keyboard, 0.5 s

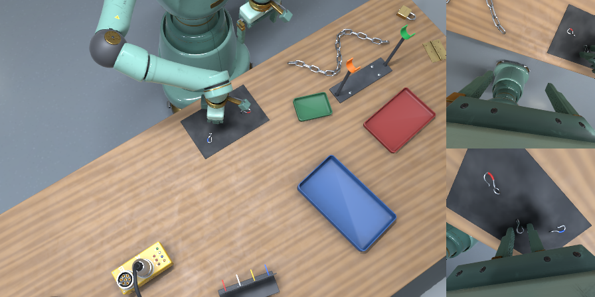R -22 1247 538, -2 100 0, -7 0 -100, 27. L 100 1093 752, 0 100 0, -79 0 -61, 110. Base. Camera 1262, 0 95 33, 100 0 0

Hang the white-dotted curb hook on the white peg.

R> f1 x3
